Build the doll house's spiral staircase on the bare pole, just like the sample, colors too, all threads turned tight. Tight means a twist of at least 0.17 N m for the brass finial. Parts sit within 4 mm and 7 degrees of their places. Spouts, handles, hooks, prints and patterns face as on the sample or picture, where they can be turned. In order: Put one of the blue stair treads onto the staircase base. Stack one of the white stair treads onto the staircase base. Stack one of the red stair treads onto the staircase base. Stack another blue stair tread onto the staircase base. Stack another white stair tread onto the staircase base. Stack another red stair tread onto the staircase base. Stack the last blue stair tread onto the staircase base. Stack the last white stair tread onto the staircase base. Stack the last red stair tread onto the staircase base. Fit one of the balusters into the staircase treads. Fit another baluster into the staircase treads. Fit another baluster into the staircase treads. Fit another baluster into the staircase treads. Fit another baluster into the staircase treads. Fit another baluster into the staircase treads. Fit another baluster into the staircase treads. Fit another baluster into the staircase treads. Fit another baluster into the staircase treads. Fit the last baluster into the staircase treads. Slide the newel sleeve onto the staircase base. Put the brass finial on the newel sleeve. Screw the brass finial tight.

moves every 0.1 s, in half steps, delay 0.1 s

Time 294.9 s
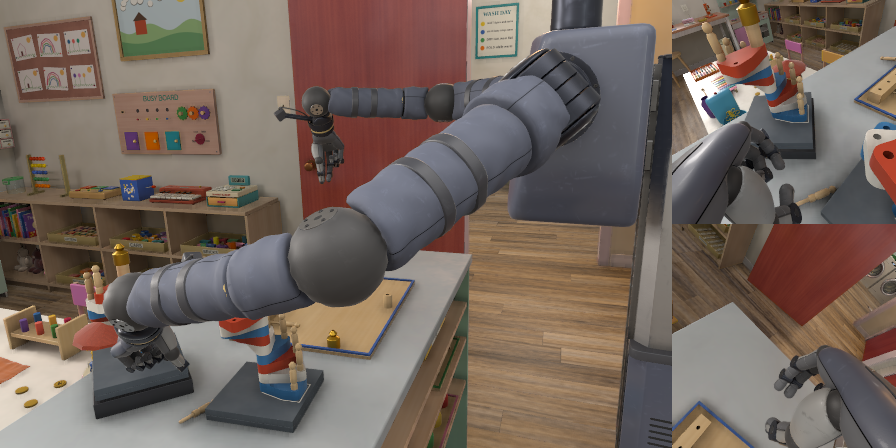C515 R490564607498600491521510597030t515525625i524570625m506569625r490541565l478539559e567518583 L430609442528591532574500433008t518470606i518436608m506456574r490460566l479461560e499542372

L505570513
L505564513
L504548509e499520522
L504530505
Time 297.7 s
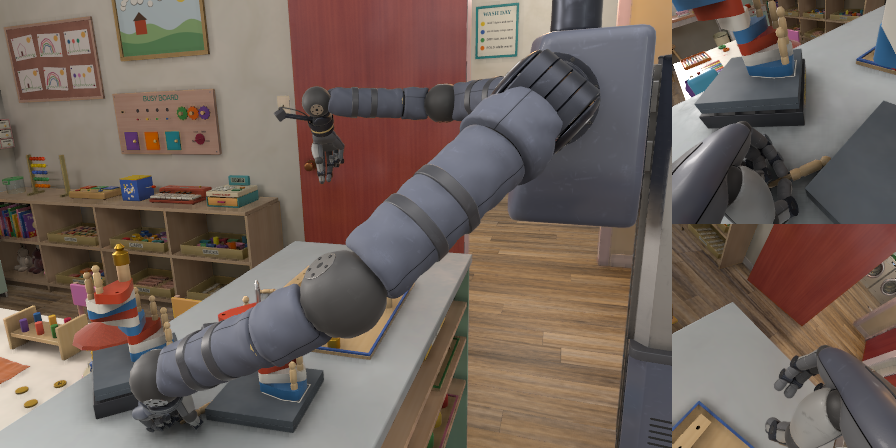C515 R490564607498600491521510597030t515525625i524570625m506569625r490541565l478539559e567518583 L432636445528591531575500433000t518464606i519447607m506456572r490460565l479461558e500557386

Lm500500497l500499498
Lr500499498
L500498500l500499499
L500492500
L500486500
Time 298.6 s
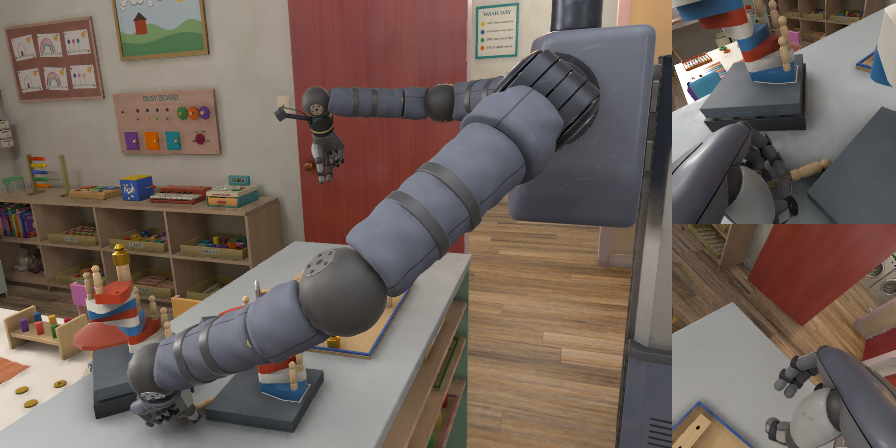C515 R490564607498600491521510597030t515525625i524570625m506569625r490541565l478539559e567518583 L432633445528591531575500433000t518464606i519447608m506456569r490459561l479460555e500555383

L497484497
L499494498
hold
hold
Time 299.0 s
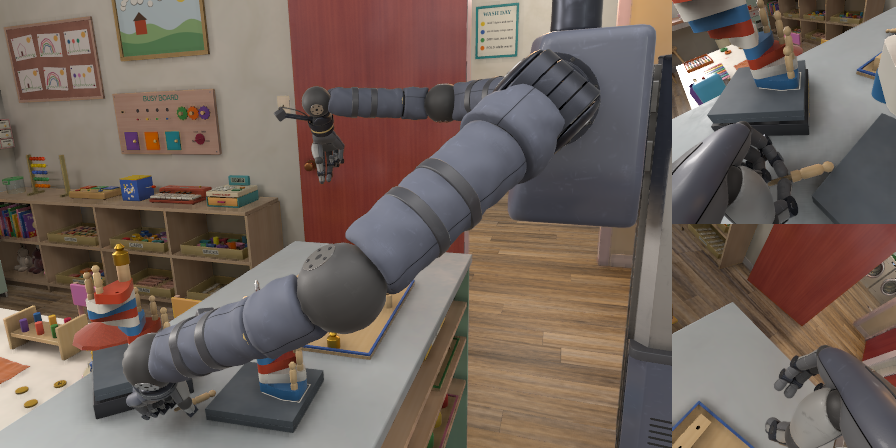C515 R490564607498600491521510597030t515525625i524570625m506569625r490541565l478539559e567518583 L432630445528591531575500433000t518464606i519447608m506456569r490459561l479460555e499553382

L496492495
L489478489
L480458483
L475442478
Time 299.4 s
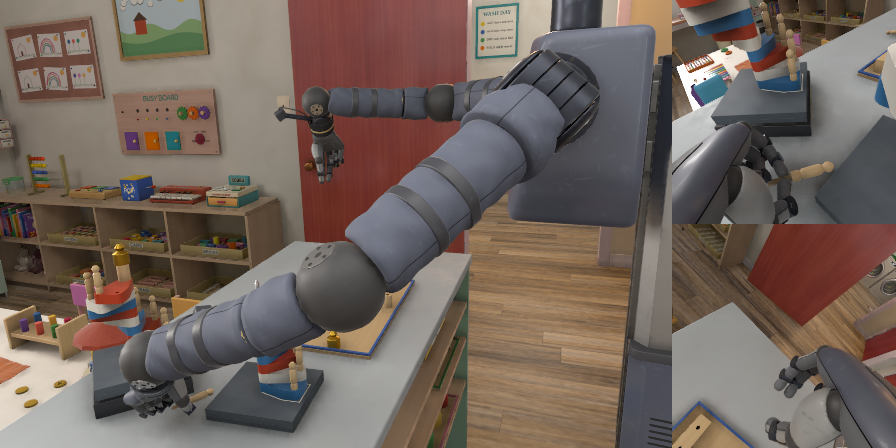C515 R490564607498600491521510597030t515525625i524570625m506569625r490541565l478539559e567518583 L430628443528591531575500433000t518464606i519447608m506456569r490459561l479460555e499552381

L476428480e491458478
L485422485
L493418494
L503420503
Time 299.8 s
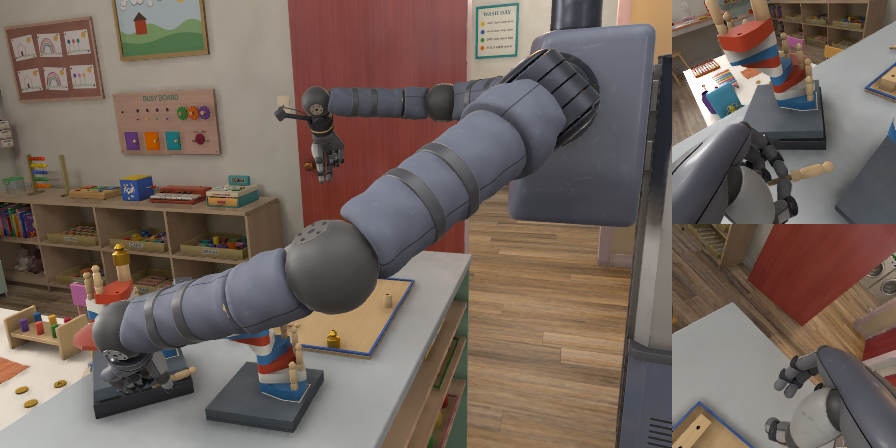C515 R490564607498600491521510597030t515525625i524570625m506569625r490541565l478539559e567518583 L426613439528591531575500433000t518464606i519447608m506456569r490459561l479460555e497545376

L515420520500498500500
L528420536502496499500
L540422553502496499500
L548426562501494497500
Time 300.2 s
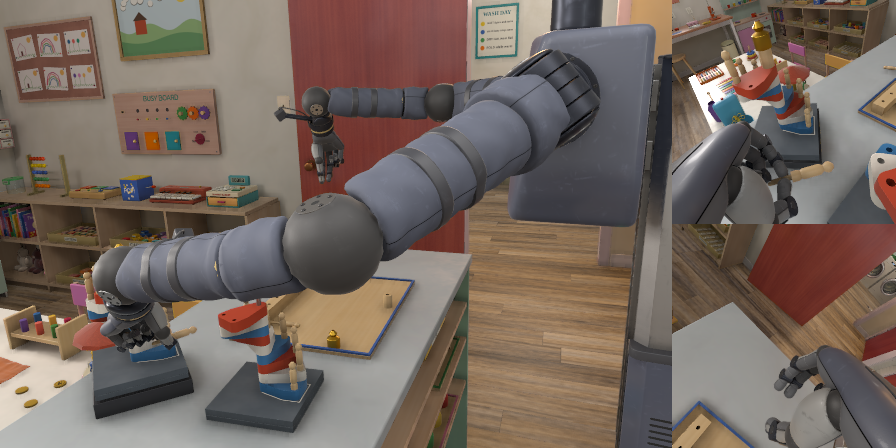C515 R490564607498600491521510597030t515525625i524570625m506569625r490541565l478539559e567518583 L429596443527591532576500435000t518464606i519447608m506456569r490459561l479460555e498537369

L554432571501494497500m500500499r500500499e497466488
L555438574502494499500i501503499r500499499l500500499
L555452574502494499500t501497499m500500498r500499498
L556468576501494497500m500499498l500500498
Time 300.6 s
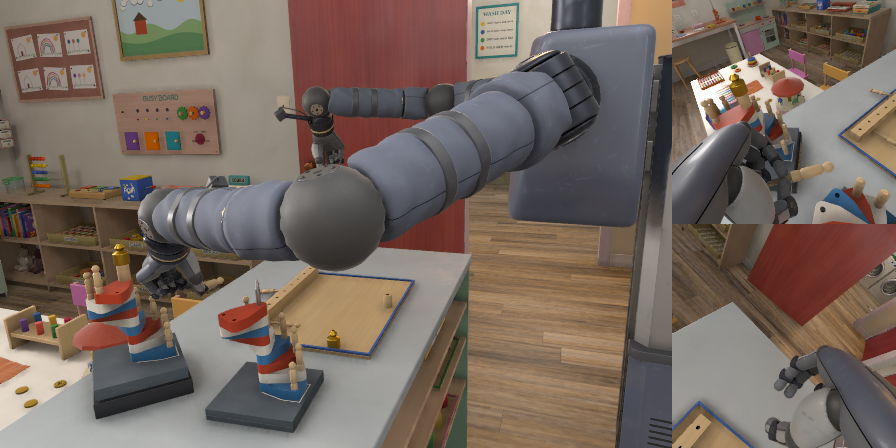C515 R490564607498600491521510597030t515525625i524570625m506569625r490541565l478539559e567518583 L439582458526590534578500438000t518464606i519447608m506456568r490459561l479460555e498530366

L560486579501494497500t501496499i500503498m500499498r499499498
L560496579502492499500i500504498m500499498l500499498
L560500579502492499500t500498499i500503499m500500499r500500499l500500499
L559502577501494497500i500502499m500501501r500501501l501500501
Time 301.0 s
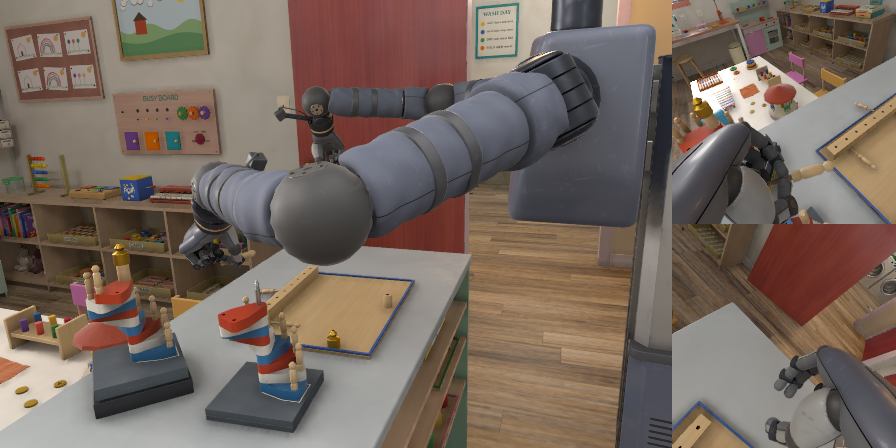C515 R490564607498600491521510597030t515525625i524570625m506569625r490541565l478539559e567518583 L452577474525590536581500442000t518463606i519448608m506455565r490458558l478459553e495530371

L559508577501494497500m500501502e480520545
L559516577502492499500
L558530575502492499500m500500502r500500501l500500501
L558548575502494499500
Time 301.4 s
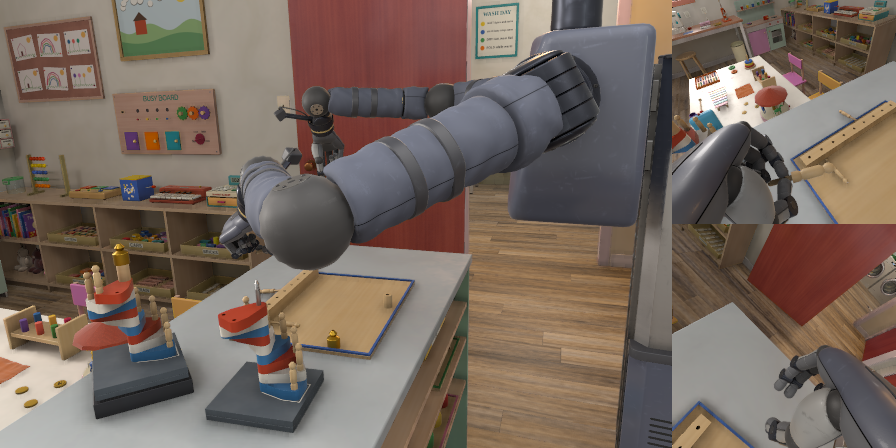C515 R490564607498600491521509597030t515525625i524570625m506569625r490541565l478539559e567518583 L466580493524589538584500446000t518464606i519447608m506456567r490459559l479459554e490538384

L555560574502494499500
L554566571502492499500
L554566571500492500500e510558570
L554566571500494500500e515556572
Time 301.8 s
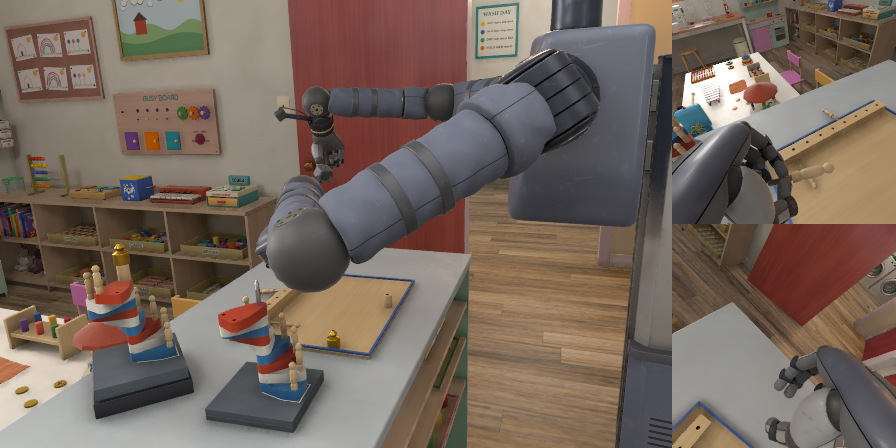C515 R490564607498600491521509597030t515525625i524570625m506569625r490541565l478539559e567518583 L476591507523589540587500450000t518464606i519447608m507456568r490458560l478459554e491548394

L550568566500494500500e522556567
L544572557502494499500e528554560
L533572542
L521572524
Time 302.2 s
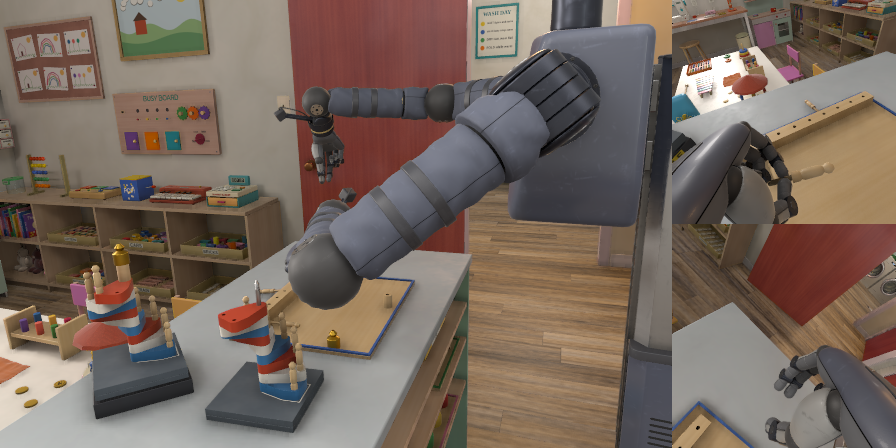C515 R490564607498600491521510597030t515525625i524570625m506569625r490541565l478539559e567518583 L487606521522589541589499454000t518464606i519447608m507456568r490458560l478459554e495559409

L508572509
L501572502
L500568500500498500500e519522509
L499560498
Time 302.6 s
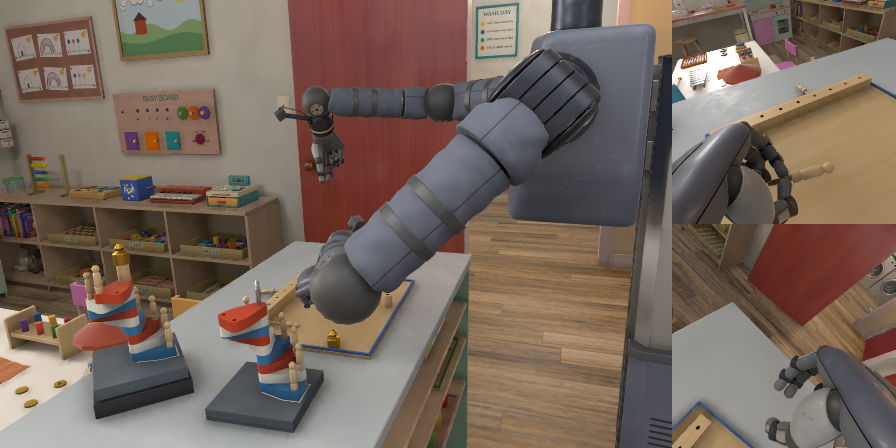C515 R490564607498600491521510597030t515525625i524570625m506569625r490541565l478539559e567518583 L490621525522588541589500454000t518464606i519447608m507456568r490458560l478459554e501567413

L500542500
L502526499
L499512498
hold
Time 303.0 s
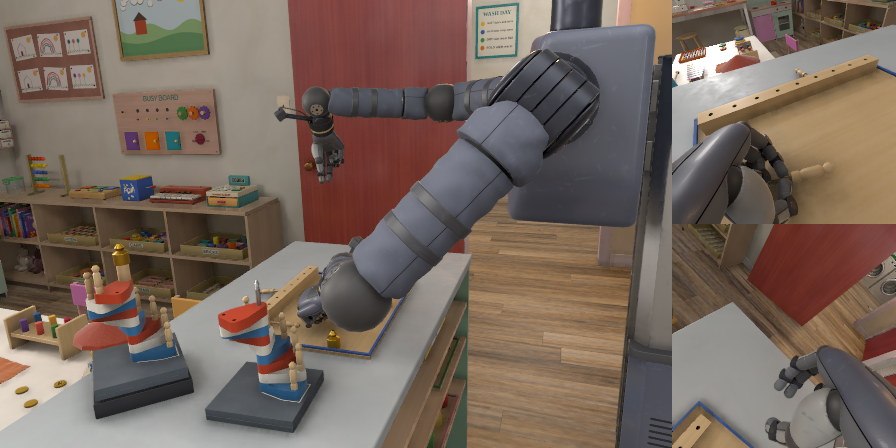C515 R490564607498600491521510597030t515525625i524570625m506569625r490541565l478539559e567518583 L490631525522588541589499455000t518464606i519447608m507456568r490458560l478459554e504570415

hold
hold
L500506500
L500512500t501498500
L502512499t500499500i500501500
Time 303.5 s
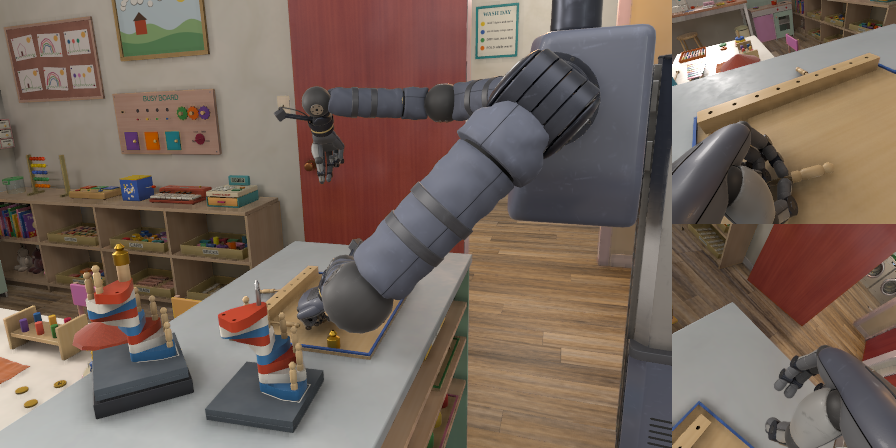C515 R490564607498600491521510597030t515525625i524570625m506569625r490541565l478539559e567518583 L489633525521588541589499455000t518464606i519447608m507456568r490458560l478459554e505571415

L500508500t500501500i500499500
L501504502t500502500i500498500
Lt500504500i500496500
Lt500505500i499495500
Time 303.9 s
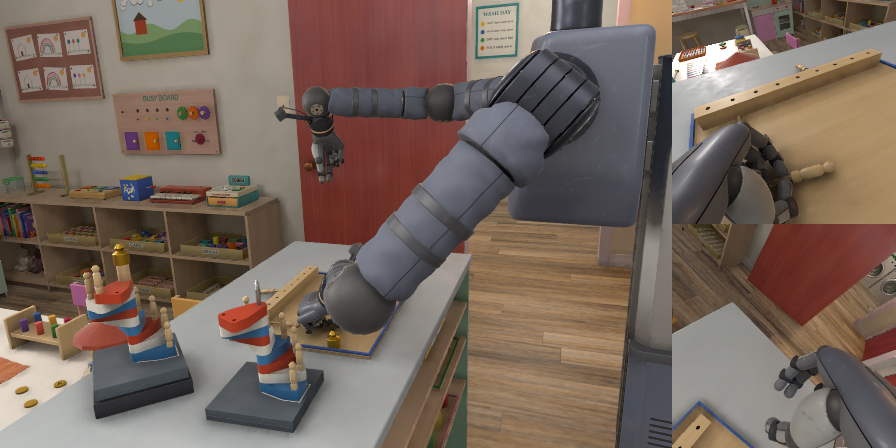C515 R490564607498600491521510597030t515525625i524570625m506569625r490541565l478539559e567518583 L490634525521588541589499455000t518465606i519446608m507456568r490458560l478459554e505571415

Lt500506500i499491500m500500502r500500502l500500502
Lt500503500i499491500
Li499492499m500500502
Lm500500504r500500502l500500502
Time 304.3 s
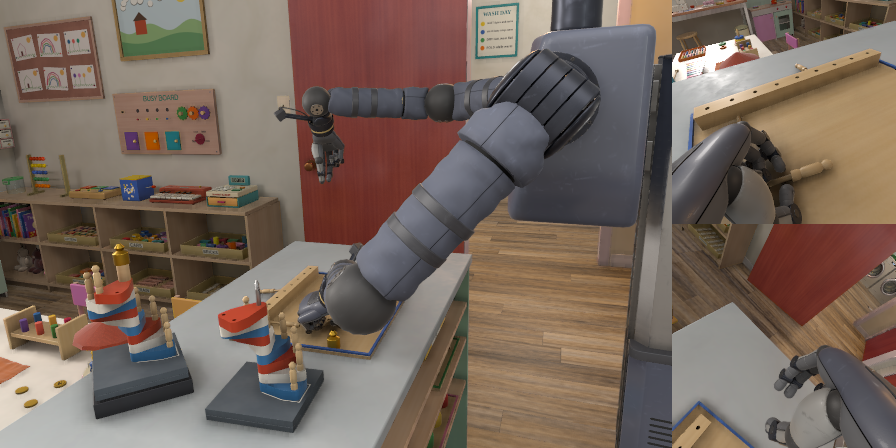C515 R490564607498600491521510597030t515525625i524570625m506569625r490541565l478539559e567518583 L490634525521588541589499455009t518471606i518436608m507456570r490458562l478459556e505571415

Re501516497 Li500499500r500500502
Re497534493 Li500502500m500500503r500500502
Re495544489 Lr500500502l501500501
Re490542487 Li500502500
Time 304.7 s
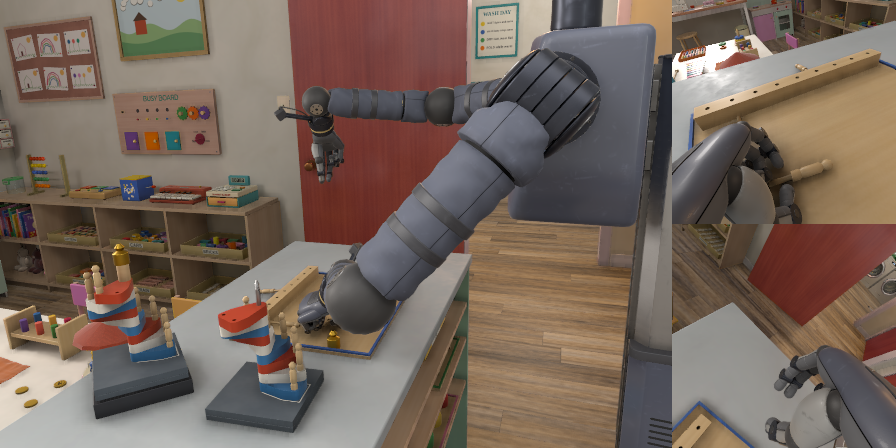C515 R490564607498600491521510597030t515525625i524570625m506569625r490541565l478539559e567522582 L490634525521588541589499455010t518470606i518434607m507456573r490458564l478460558e505571415

Re491542484 Lr500501501
Re490540482 L499500498r500501501l500501501
Re490538481
Re489536479
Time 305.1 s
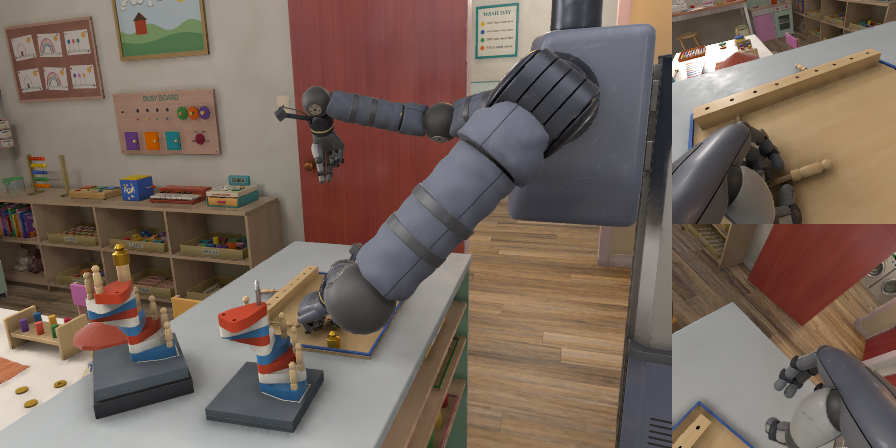C515 R490564607498600490521510597030t515525625i524570625m506569625r490541565l478539559e564533578 L490634525521588541589499455009t518470606i518436607m507456574r490459566l478460559e505571415

Re488534477
Re487532475
hold
hold
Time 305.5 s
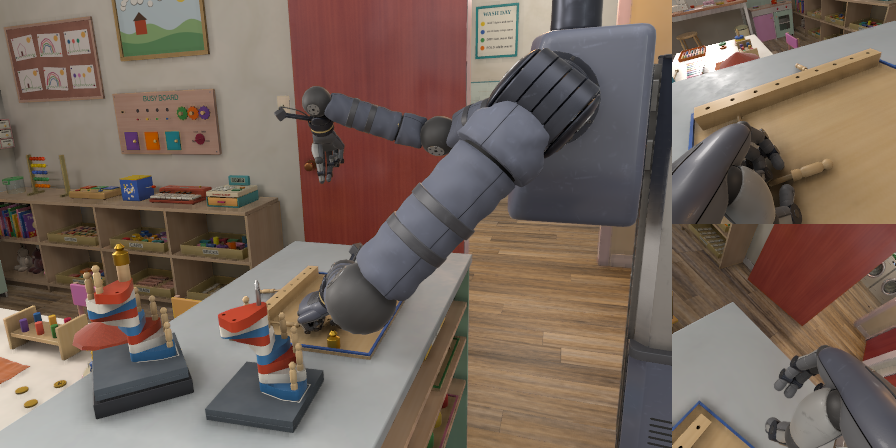C515 R490564607498600490521510597030t515525625i524570625m506569625r490541565l478539559e562538574 L490634525521588541589499455009t518470606i518436607m507456574r490460566l478461559e505571415

hold
R512498502 L500496500
R526500506501496502500 L500484500
R551500518502486506500 L500452500
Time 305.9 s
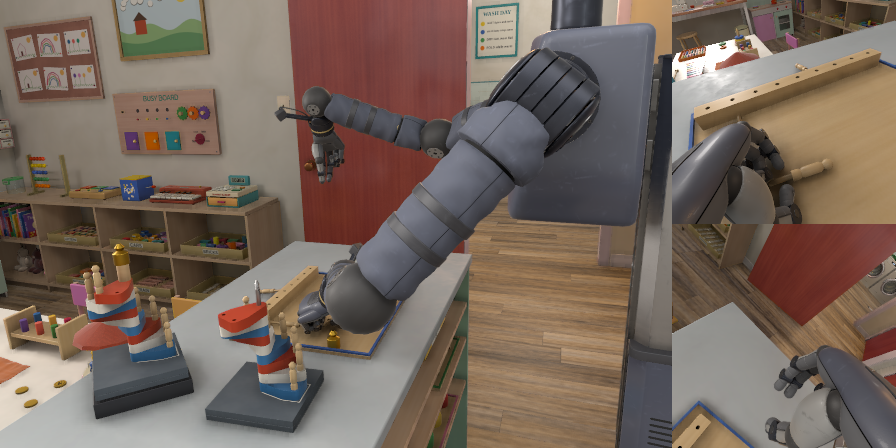C515 R492564607498600491521509597030t515525625i524570625m506569625r490541565l478539559e565540575 L490634524521588541589499455009t518470606i518436607m507456574r490460566l478461559e505571415

R573500528504478509500 L501422502e471472488
R592500533502474510500 L503406501e465464489
R602500531502474510500 L502404499e467464490
R604498525501478508500 L500404494498500501500e472464490
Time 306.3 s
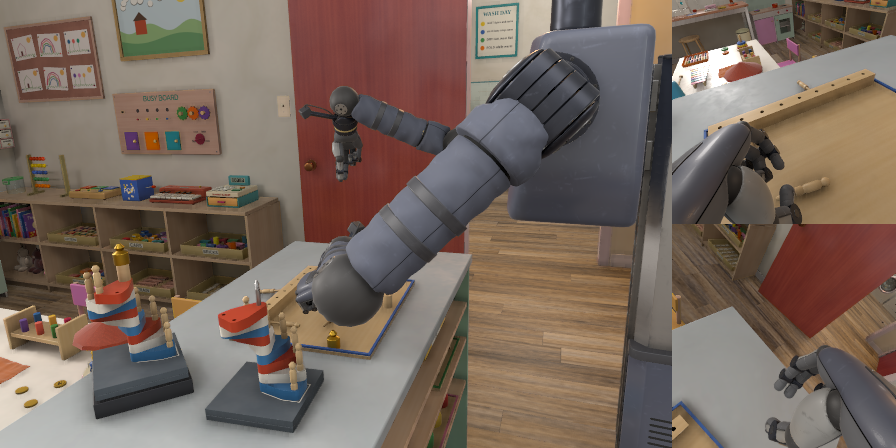C515 R508565613493599492504508600030t515525625i524570625m506569625r490541565l478539559e588547585 L490617525521588542589500455009t518470606i518436607m507456574r490460566l478461559e499564412

R604498521501482508500e625514523 L501404487496500502500e472462490
R604500515500486506500e624506517 L501404471491498504500e471458488
R604500510502490506500 L502406458485494506500e470456486
R607498507 L502406447483494507500e470450485
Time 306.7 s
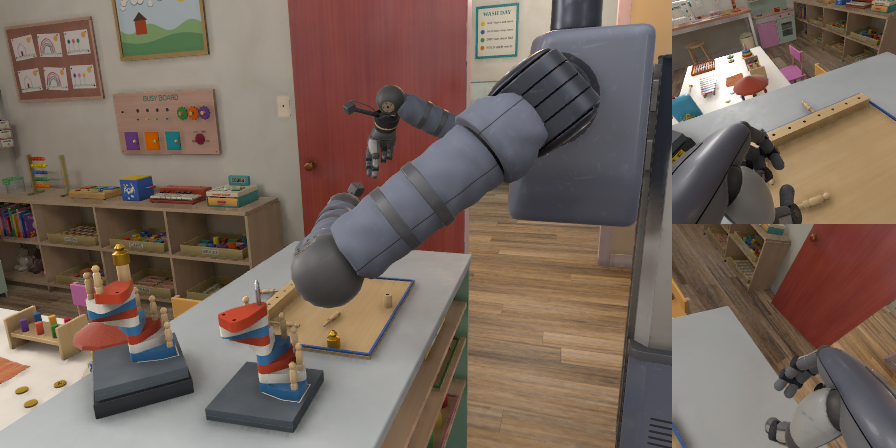C515 R527565617489599493492507599030t515525625i524570625m506569625r490541565l478539559e608549589 L490599521519590539590500456009t518470606i518436607m507456574r490460566l478461559e494558411

R606500505502498504500 L502410443482494508500
R591500500e619440499 L500422448483494507500
R575500497e595442494 L499434457485494506500
R568500495500500500500e570492477 L499440461485494506500
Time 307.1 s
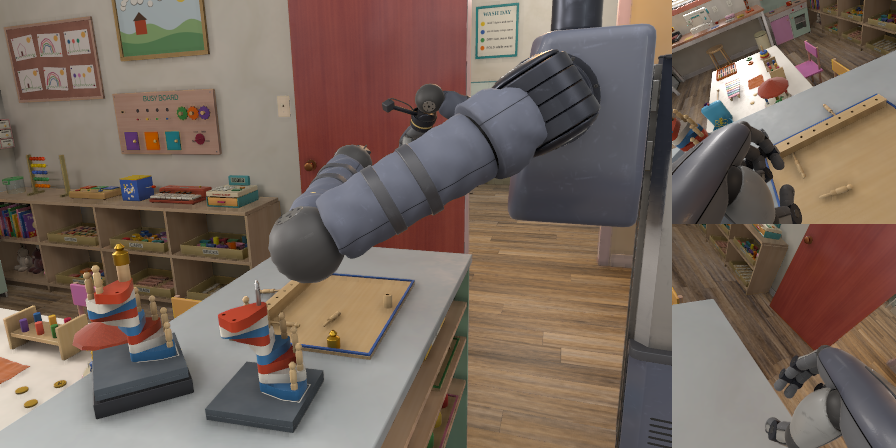C515 R551564618485599494490504599030t515525625i524570625m506569625r490541565l478539559e640537589 L490579509511595528592500461009t518470606i518436607m507456574r490460566l478461559e488546407

R576506494502502499500e559548455 L499432457485494506500
R592514496502504499500e560574437 L500422450483494505500
R600524495503506501500e563576423 L501414445481494506500
R603538491502506499500e562570411 L502412443479494507500e479432502
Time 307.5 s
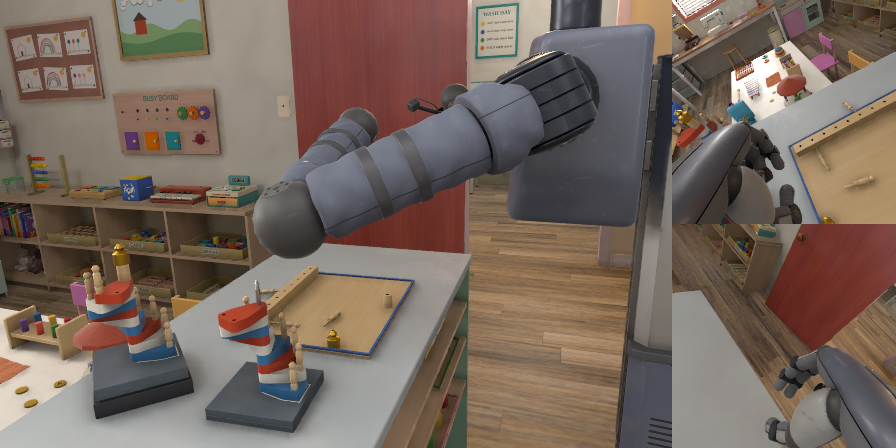C515 R565565617485599495490503599030t515525625i524570625m506569625r490541565l478539559e650546581 L489566500507598519594500465009t518470606i518436607m507456574r490460566l478461559e485539407

R598554491502506499500e561562403 L502422443479494507500e481416495
R591564490502506499500 L501436445481492506500e483408485
R587568491502506499500 L499460457484494504500e491428489
R586566492502504499500 L500480474490496502500e495454489
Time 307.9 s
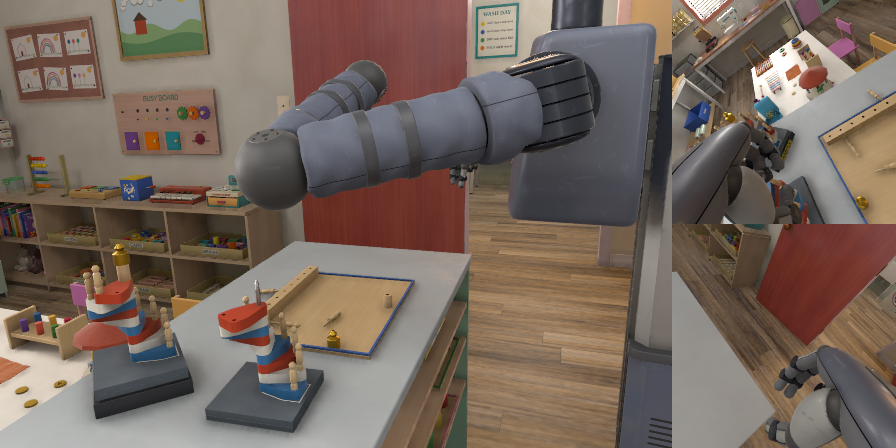C515 R586576615484599497494502600030t515525625i524570625m506569625r490541565l478539559e663559560 L490550487501600505595500470009t518470606i518436607m507456574r490460566l478461559e481523406

R582566494503502501500 L499494487e500478494
R578564495
R564554497501500502500
R543534499501498502500
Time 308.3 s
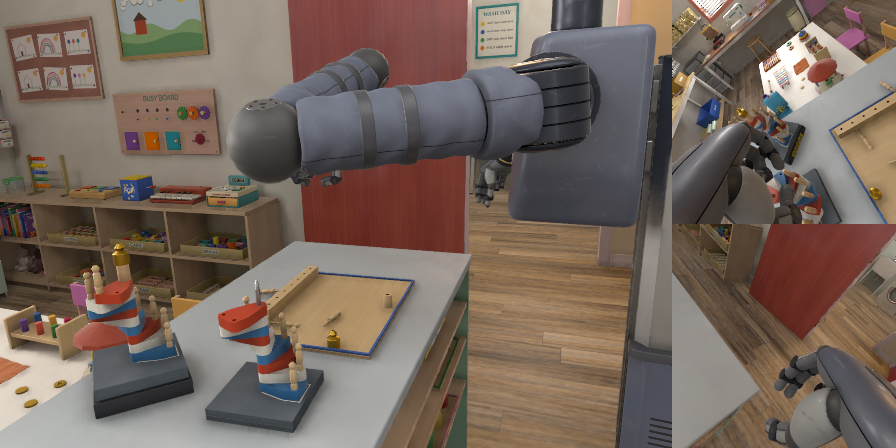C515 R606591613483599499496500600030t515525625i524570625m506569625r490541565l478539559e674564535 L490547483500600500596500472009t518470606i518436607m507456574r490460566l478461559e480517404

R522518500
hold
hold
hold
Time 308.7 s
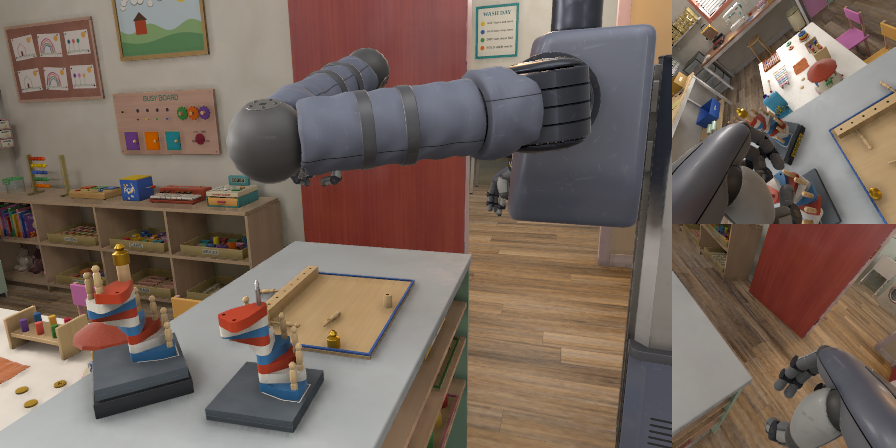C515 R610594613483598499495500600030t515525625i524570625m506569625r490541565l478539559e675564532 L489547483500600500596500471009t518470606i518436607m507456574r490460566l478461559e480517404

R500500500
hold
B500500501
B500500506
B500500515
B500500526
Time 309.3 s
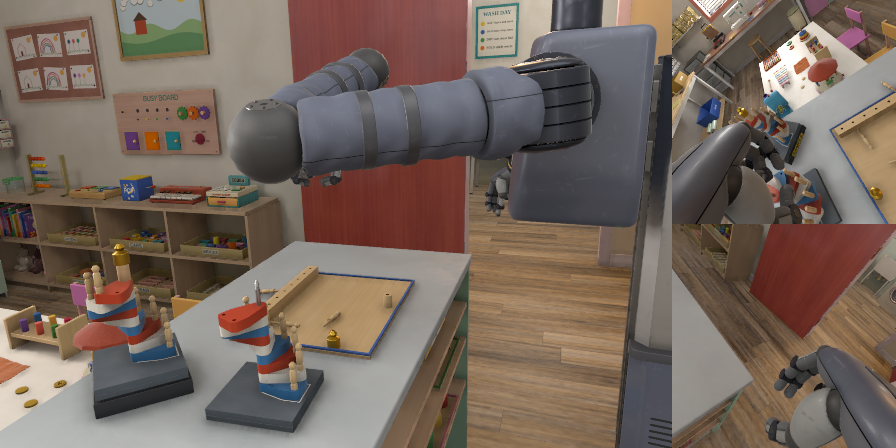C515 R607595614483598499493500600030t515525625i524570625m506569625r490541565l478539559e673564533 L489547481500600500596500473009t518470606i518436607m507456574r490460566l478461559e481517402

R497498499 L498500496 B500500536
B500500544
R497498499 B500500552
R497500499 B500500559
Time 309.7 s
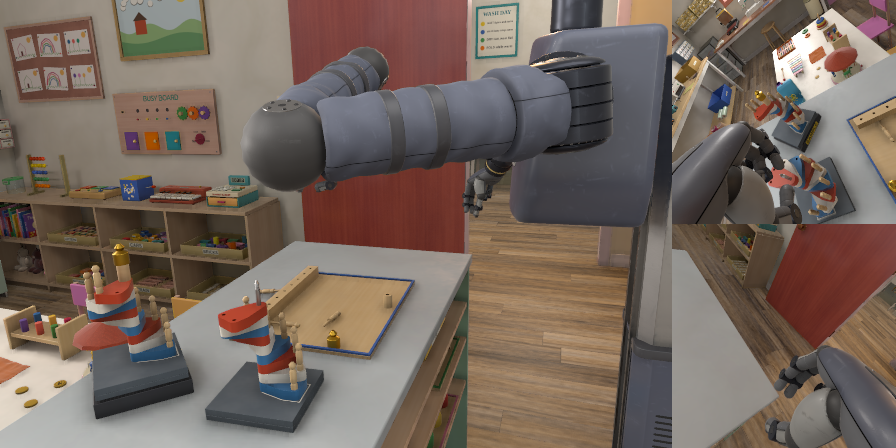C515 R590594613483598497483500599030t515525625i524570625m506569625r490541565l478539559e667564539 L487547469500600500599500483009t518470606i518436607m507456574r490460566l478461559e487517391

L501500497 B500500566
B500500571
B500500576
B500500579
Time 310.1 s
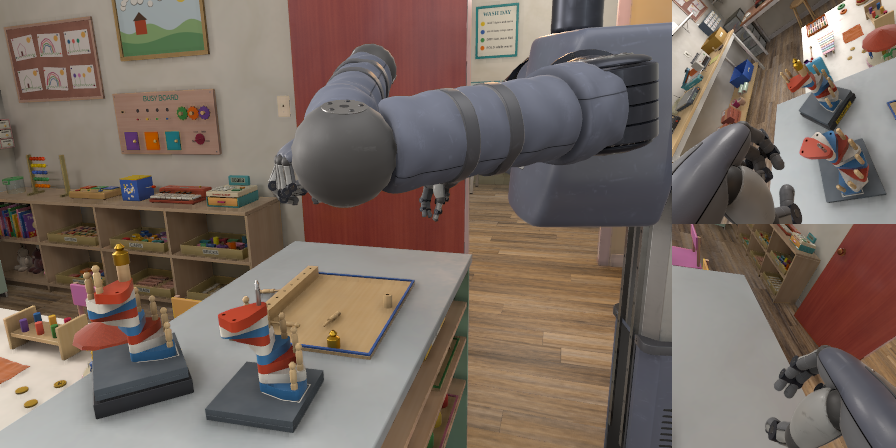C515 R559595607484598494463500593030t515525625i524570625m506569625r490541565l478539559e649564550 L487547445500600500600500503009t518470606i518436607m507456574r490460566l478461559e501517370

B500500581
B500500582
B500500582
R499500498 B500500581
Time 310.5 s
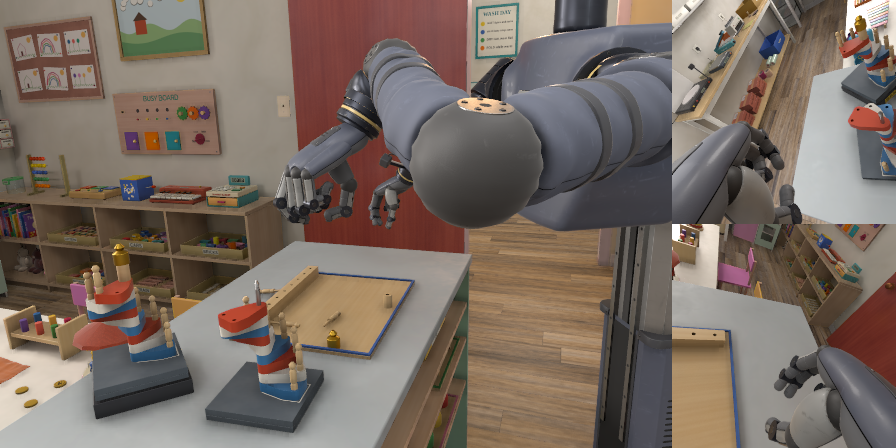C515 R520595590486598490440500580030t515525625i524570625m506569625r490541565l478539559e620564560 L495547414500600500595500530009t518470606i518436607m507456574r490460566l478461559e532517344

B500500578
B500500574
L500498500 B500500569
R501500502 B500500563
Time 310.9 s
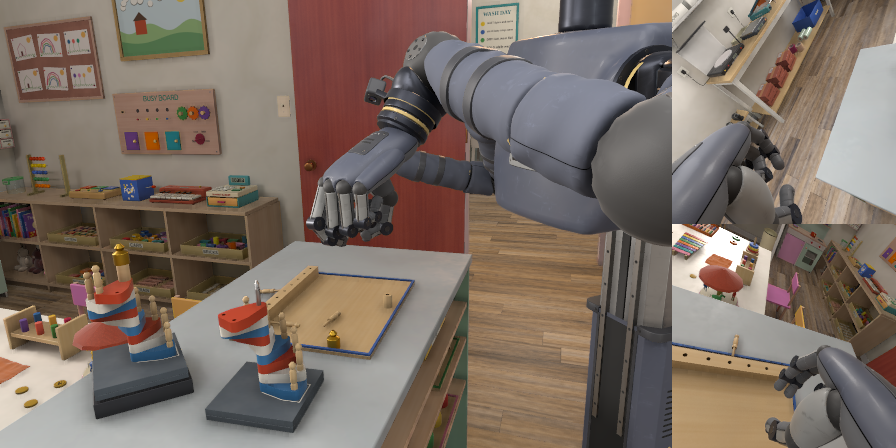C515 R493595568489598487423500564030t515525625i524570625m506569625r490541565l478539559e596564561 L507547391500600500586500551009t518470606i518436607m507456574r490460566l478461559e559517331

B500500557
B500500549
R501500502 B500500540
L499500503 B500500531
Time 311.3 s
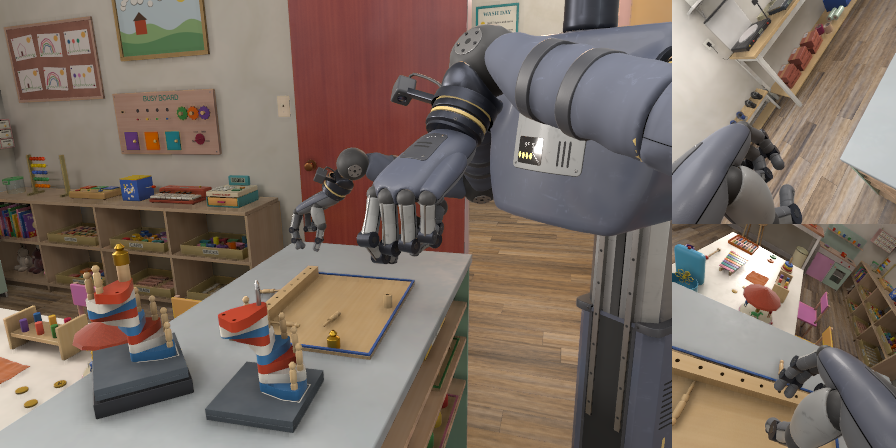C515 R479595551491598485415500553030t515525625i524570625m506569625r490541565l478539559e584564559 L517547378500600500578500562009t518470606i518436607m507456574r490460566l478461559e575517326

R502500504 B500500522
B500500512
R503500503 L499500503
hold
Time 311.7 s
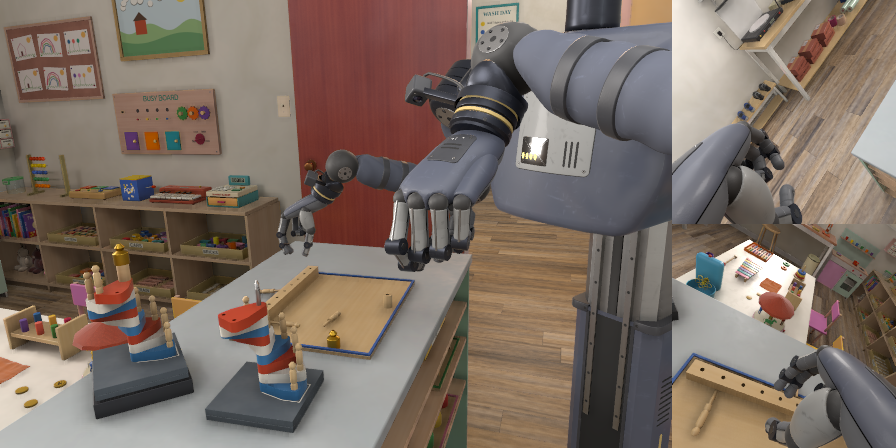C515 R474595545492598485412500548030t515525625i524570625m506569625r490541565l478539559e577564557 L521547374500600500575500567009t518470606i518436607m507456574r490460566l478461559e584517325

R500500500
hold
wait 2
Rt500497500i500504501m500497498
Rt500486502i498516503m499484488
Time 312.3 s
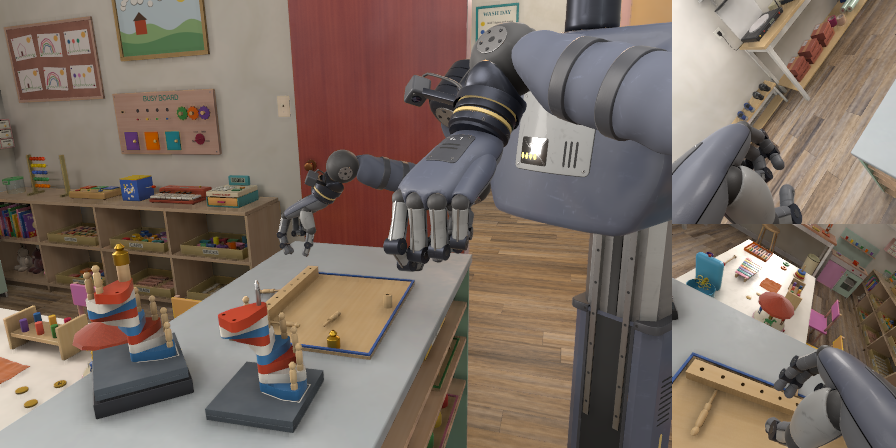C515 R474595545492598485413500548030t515525625i524570625m506569625r490541565l478539559e577564557 L521547374500600500575500566009t518470606i518436607m507456574r490460566l478461559e584517325

Rt500474501i495526501m499475469
Rt501469498i494529497m500480462
Rt501476497i494520496m501491468
Rt500487497m501498479
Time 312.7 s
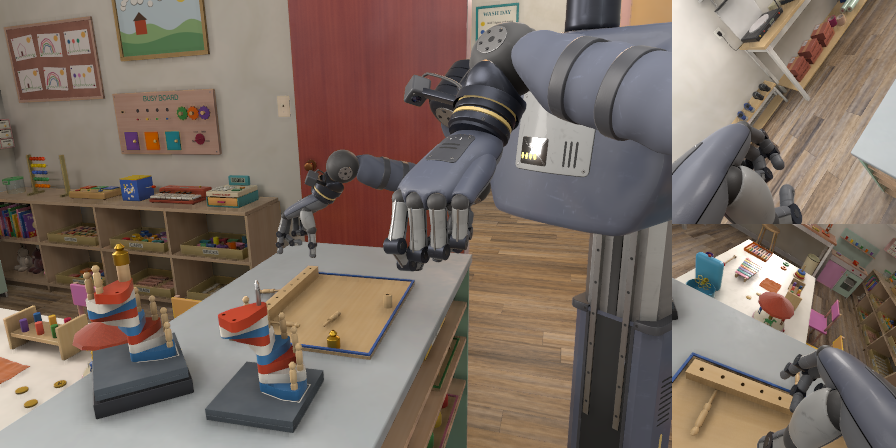C515 R474595545492598485413500548054t515501626i519595627m505545596r490541565l478539559e577564557 L521547374500600500575500566009t518470606i518436607m507456574r490460566l478461559e584517325

hold
Rm500500495
R502504499
R508528494498500501500
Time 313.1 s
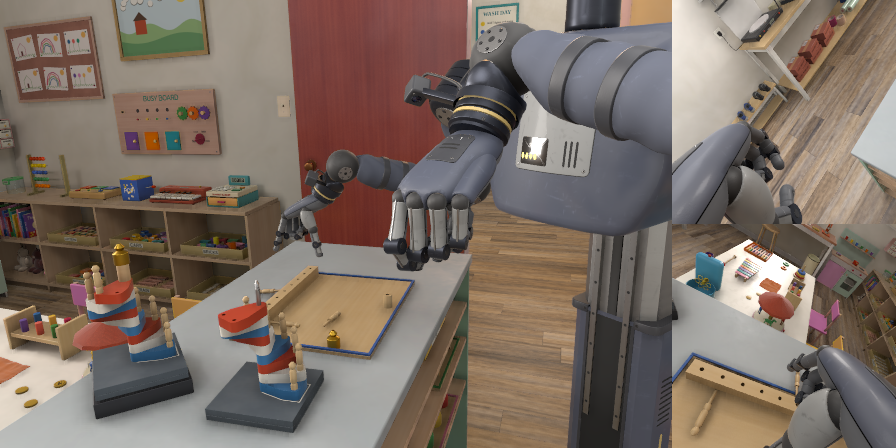C515 R474595545491598485413500548071t515488623i516605624m506543575r490541565l478539559e577564557 L521547374500600500575500566009t518470606i518436607m507456574r490460566l478461559e584517325

R519556490494500502500
R536570478492500506500
R552574469488500507500t500508502i499497501
R561572463486498508500t500515501i499489501
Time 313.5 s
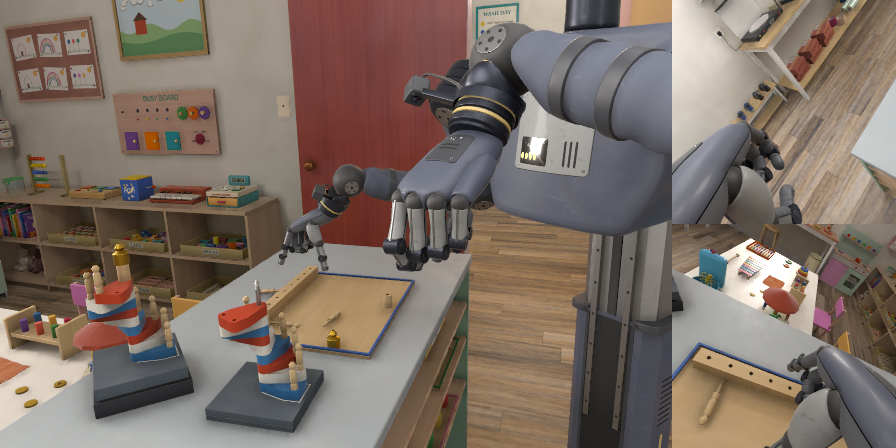C515 R478605542490598481413500548071t515488623i516605624m506544575r490541565l478539559e584567552 L521547374500600500575500566009t518470606i518436607m507456574r490460566l478461559e584517325

R562570463484498509500t500515499i499489502
R555568466486500508500t500511495i500488498
R543564473490500507500t500509490i500489491
R524550485494500502500t501511484i500489486
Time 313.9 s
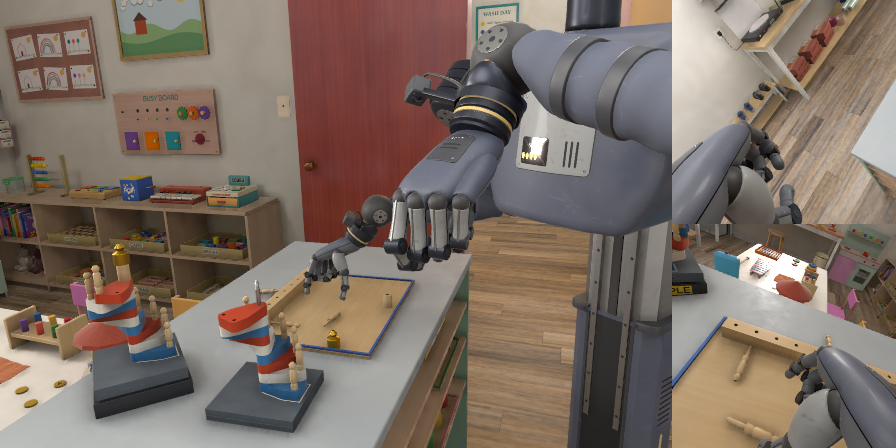C515 R490620534484594471412500548049t515505623i515593625m506544575r490541565l478539559e600569540 L521547374500600500575500566009t518470606i518436607m507456574r490460566l478461559e584517325

R510532493t501511487i501489485
R502514499498500501500t501512492i501490491
R500504500t501510497i502489496
Rt501505499i502491499
